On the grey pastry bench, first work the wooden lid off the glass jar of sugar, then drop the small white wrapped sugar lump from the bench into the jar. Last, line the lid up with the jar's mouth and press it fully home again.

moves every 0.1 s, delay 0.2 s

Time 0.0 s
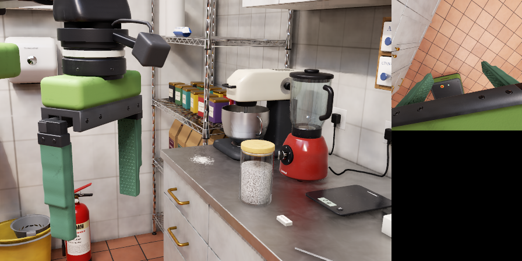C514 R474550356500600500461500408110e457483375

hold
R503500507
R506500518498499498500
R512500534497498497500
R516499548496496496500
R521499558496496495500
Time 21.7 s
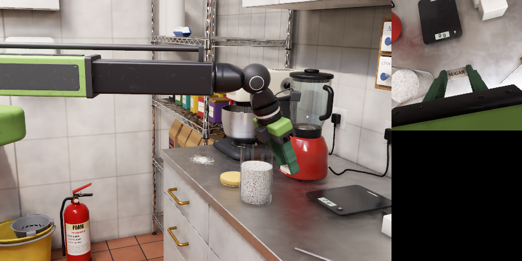C514 R562584506540590516538500407044e511523495

hold
hold
hold
R497498509501501498500
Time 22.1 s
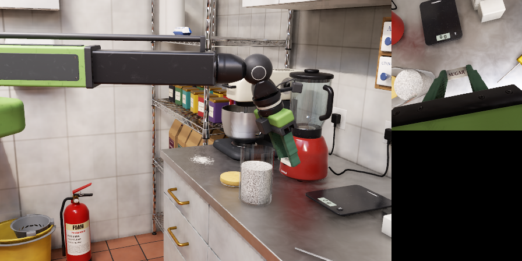C514 R562582506539591516538500407044e511521495

R493496519501502497500
R487494531502504495500
R483493539502505494500
R480494547502506495500
R478497554501507498500
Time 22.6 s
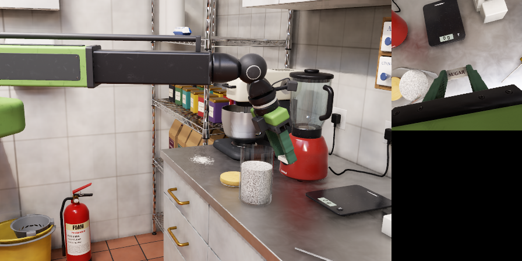C514 R560581512543589516535500406044e505521502

R478501555500507501500
R479504552499507504500
R483505543499505505500
R486505534499504505500
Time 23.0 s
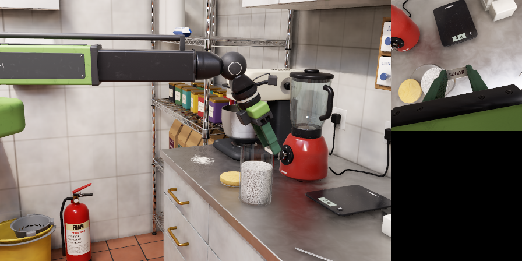C514 R553580530546588513528500404044e496521520

R490504524500503504500
R493503517500502503500
R496502509
R498501505
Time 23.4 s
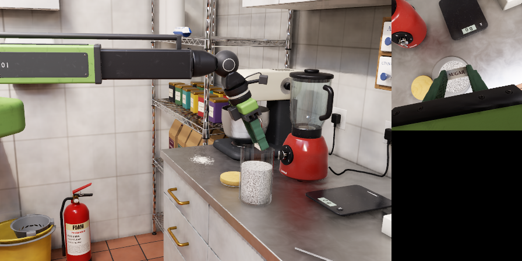C514 R548582541542590510523500403044e495521530

hold
hold
hold
hold
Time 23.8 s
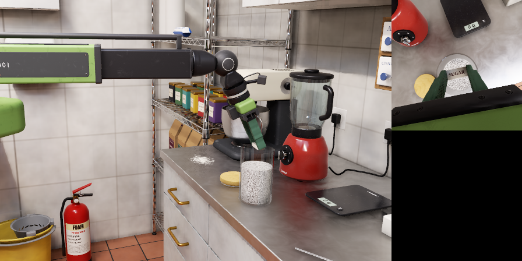C514 R548582543542590510522500403044e495521531

R500500500500500500540
R500500500500500500540
R500500500500500500540
R500500500500500500540
R500500500500500500533
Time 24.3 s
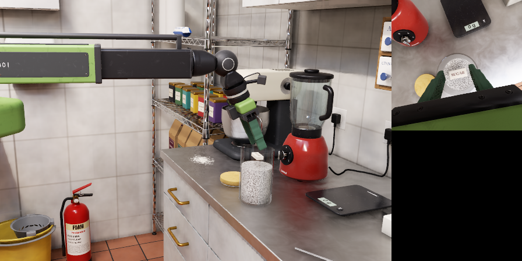C514 R548582543542590510522500403077e495521531

hold
hold
hold
R499497499500500497500
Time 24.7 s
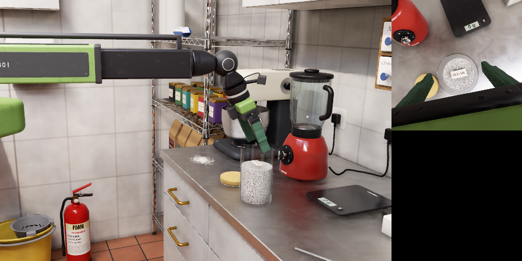C514 R548582543542590510522500403110e495521531

R496493499501500493500
R492489502502500491500
R487488507503499490500
R483490515502498492500
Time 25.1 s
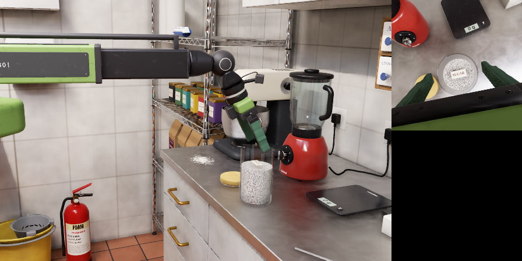C514 R546580543548587511522500403110e491521530

R479493523501496495500
R475496530501495497500
R471497536501494498500
R468497540501493498500
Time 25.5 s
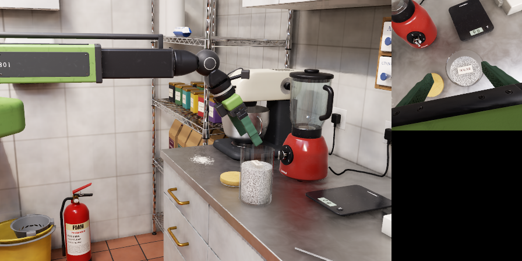C514 R539577551553584514527500404110e481521534

R465497543501492498500
R467498541501492498500
R471498537501493499500
R477499529501495499500
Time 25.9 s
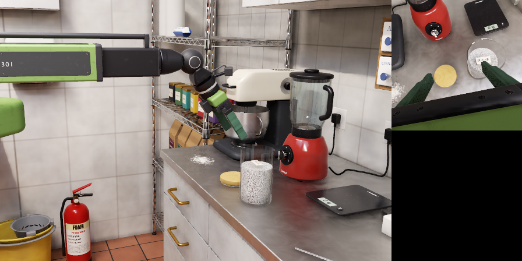C514 R529577563553582519534500406110e470521542

R482499523500496500500
R488499515
R493499509500498500500
hold
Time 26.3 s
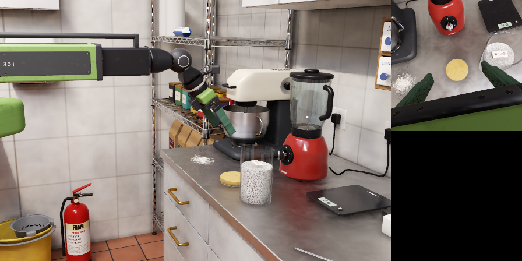C514 R522576572553582522538500408110e464521548

hold
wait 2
R500503499e500503499
R500509499e500509499
R500516500e500516500
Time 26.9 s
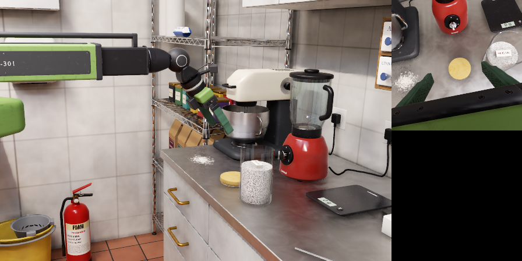C514 R522576572553582522539500408110e463521548

R500524500e501522501
R500530500e503526501
R500535500e504529502
R501535500e504529501
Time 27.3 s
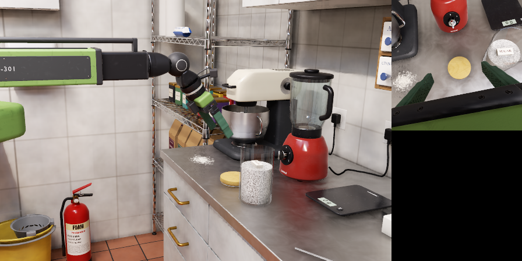C514 R522583572553582522539500408110e463528548

R501535500e503529501
R500533500e501529500
R500533500e501529500
R500532500e500529500
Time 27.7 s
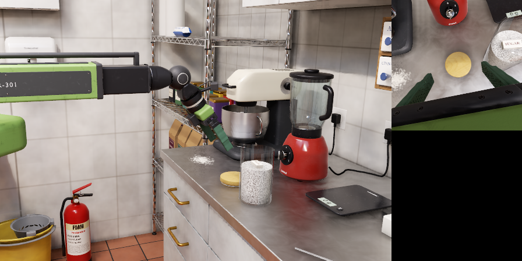C514 R522592572551583522539500408110e464538548

R500533500e501529500
R500533500e501529500
R500532500e500529500
R500532500e500529500
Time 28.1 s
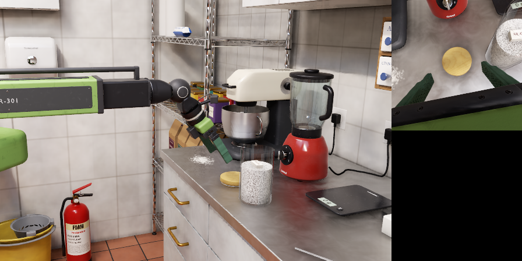C514 R522603572551583522539500408110e464548548

R500533500e501529500
R500531500e500529500
R500527500e497529499
R500520500e496523498
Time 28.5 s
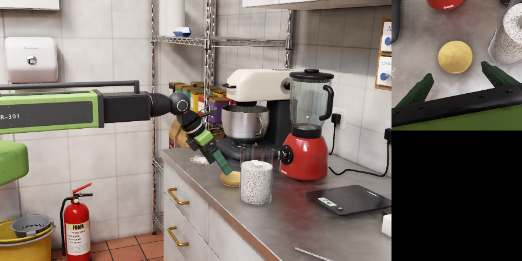C514 R522613572552583522539500408110e464558548

R500512499e498514499
hold
hold
hold
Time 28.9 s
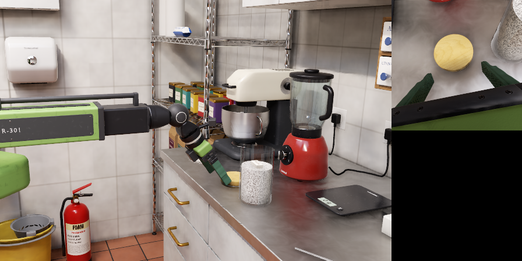C514 R522619572553582522539500408110e463564548

R508501503500500501500
R516503507499500502500
R525505511499500503500
R529506513498500504500
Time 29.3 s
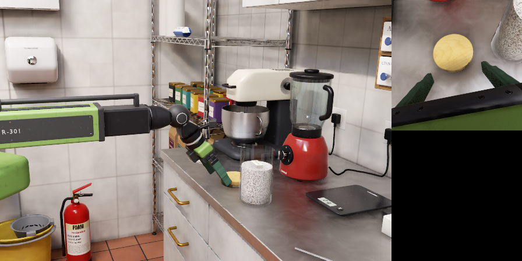C514 R524619573552582522539500408110e466564549

R528505512499500504500
R523504509499500503500
R517502506
R511501504499500501500
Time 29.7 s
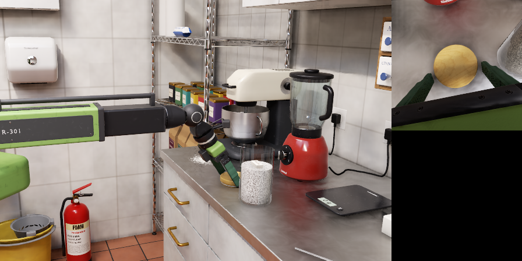C514 R533621577548585521539500408110e477564553

hold
hold
hold
hold
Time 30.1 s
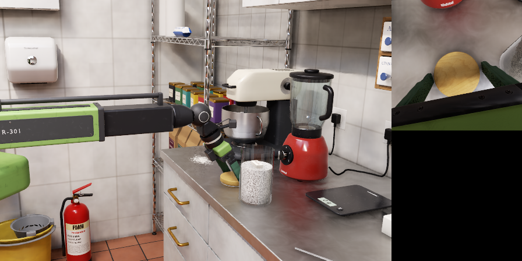C514 R535621578548586520539500408110e480564555

R500500500500500500460
R500500500500500500460
R500500500500500500460
R500500500500500500490
R500500500500500500490
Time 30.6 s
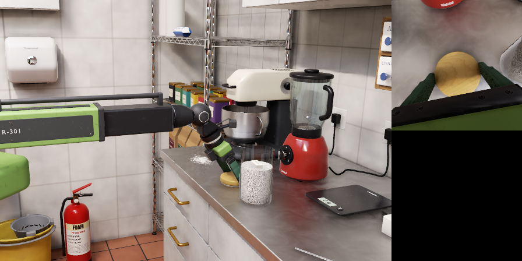C514 R535621578548586520539500408098e480564555

R500500500500500500490
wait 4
R500499500
R500495500e501494500
R500488500e501488500
R500480500e501480500
R500473500e499475499
R500467500e497472498
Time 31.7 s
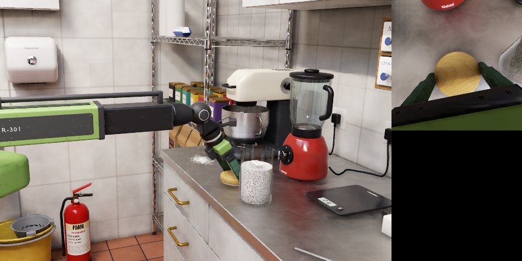C514 R535618578548586520539500408098e480561555

R500465500e496471498
R500465500e497471498
R501466500e499471499
R501466500e499471499
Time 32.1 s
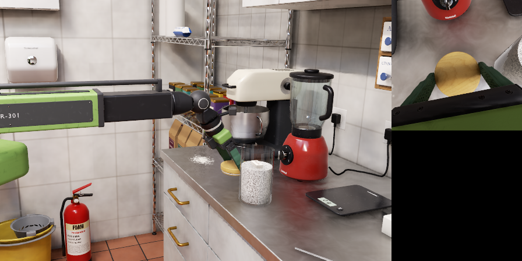C514 R535608578549585520539500408098e480551555

R500467500e500471499
R500466500e499471499
R500467500e500471500
R500467500e500471500
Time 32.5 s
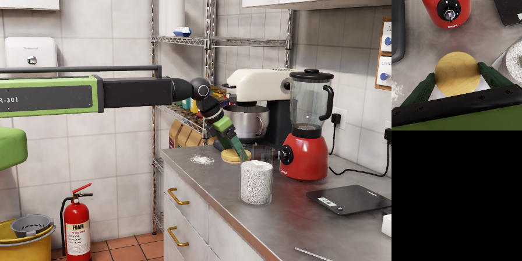C514 R536596578549585521539500408098e480541555

R500467500e500471500
R500467500e500471499
R500467500e499471499
R500467500e500471499
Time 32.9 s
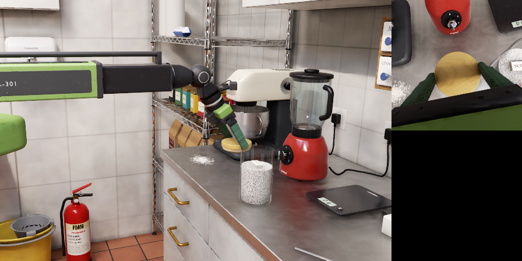C514 R536588578549585521539500408098e480531555

R500470500e502471500
R500475500e504473501
R500483500e504481501
hold
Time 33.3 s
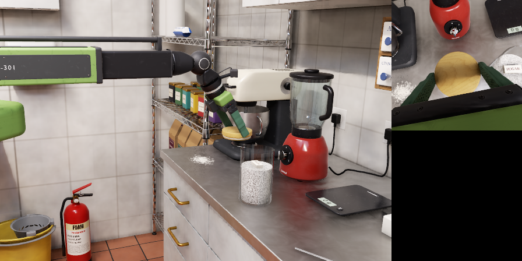C514 R535578578548585520539500408098e480521555

hold
hold
R504500490500502500500
R508500479500503500500
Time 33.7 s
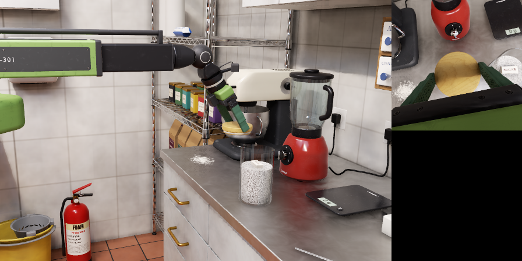C514 R536576578548586520539500408098e480519555

R512500466500505500500
R515500457500506500500
R517500449500507500500
R519500445500508500500
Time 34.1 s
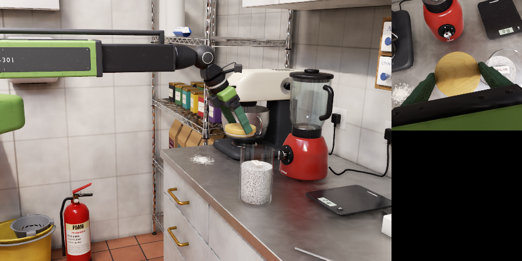C514 R539576569548586518535500406098e483519548

R518500447500508500500
R516500454500507500500
R513500464500505500500
R510500472499504500500
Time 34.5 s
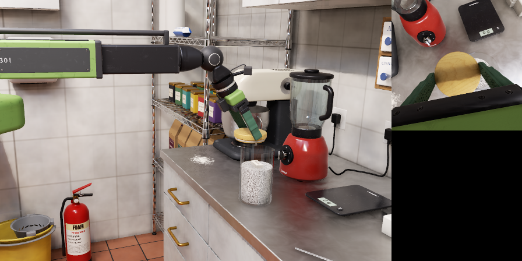C514 R545576552550586514527501404098e487519536

R507500480
R505500486500502500500
R502499492
R501499496500501500500
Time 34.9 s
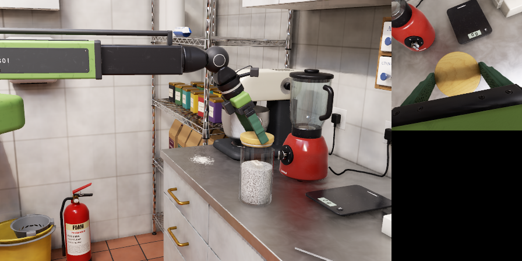C514 R547576544550586512523500403098e490519530

hold
hold
hold
R500502500
R500508500e500508500
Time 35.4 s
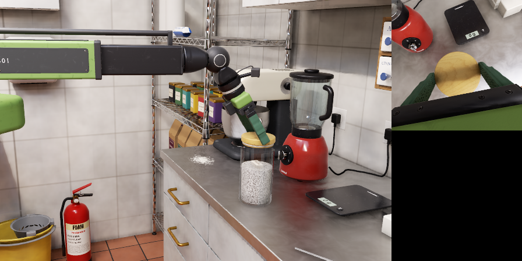C514 R548576543550586512523500403098e490519530

R500515500e500515500
R500518500e500518500
R500514500e500515500
hold
